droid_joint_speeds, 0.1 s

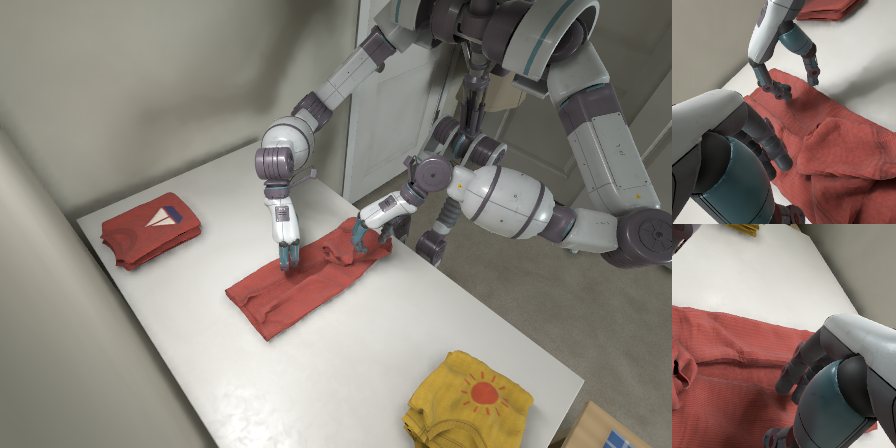R joints 55 23 -42 94 50 -71 -15, 717 4 52, 0 0 -100, 55 84 0, 38, tips 22 29 153, 30 88 155, 6 88 155. L joints 55 57 -59 133 30 -70 51, 540 140 103, 2 -1 -100, -94 33 -2, 39, tips 21 -28 153, 30 -88 155, 6 -88 155. Torso joints 509. Base. Camera 1062 527 841, -48 -49 -73, -75 66 5

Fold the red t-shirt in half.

[-0.04, 0.07, 0.06, 0.37, -0.20, -0.18, 0.45, 0.66, 0.000, 0.000, 0.000, 0.000, 0.000, 0.000, 0.000, 0.000, 0.000, -0.10, 0.16, -0.03, 0.19, -0.21, 0.13, 0.10, 0.66, 0.000, 0.000, 0.000, 0.000, 0.000, 0.000, 0.000, 0.000, 0.000, -0.009, 0.000, 0.000, 0.00]
